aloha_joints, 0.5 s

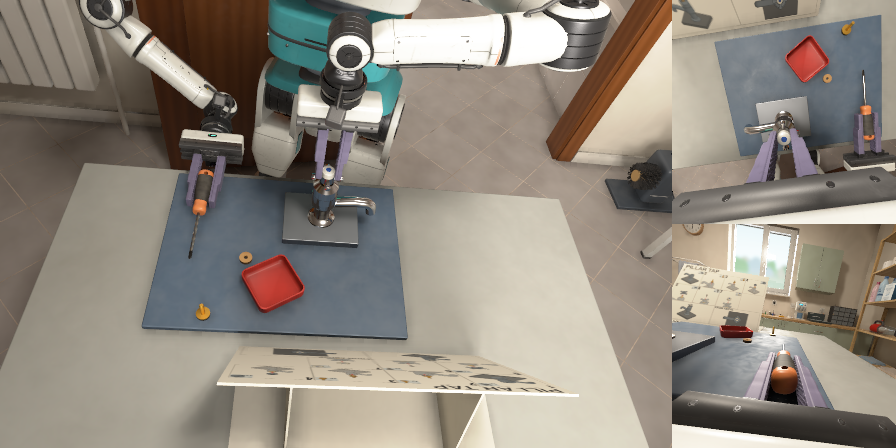R joints 41 44 -113 106 -67 -76 -55, 451 -139 25, 96 27 -5, 27 -96 0, 32. L joints 104 31 -103 109 -80 81 -87, 409 99 167, 0 0 -100, 29 -96 0, 23. Torso joints 382. Base. Camera 1007 203 811, -60 -7 -79, -28 95 12
[1.824, 0.536, -1.801, 1.903, -1.396, 1.408, -1.523, 0.18, 0.715, 0.774, -1.980, 1.849, -1.178, -1.332, -0.962, 0.25, 0.382, 0.000, 0.000, 0.000]

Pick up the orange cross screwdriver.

[1.873, 0.600, -1.774, 1.892, -1.344, 1.464, -1.596, 0.00, 0.810, 0.901, -1.911, 2.104, -1.019, -1.235, -0.936, 0.00, 0.382, 0.000, 0.000, 0.000]
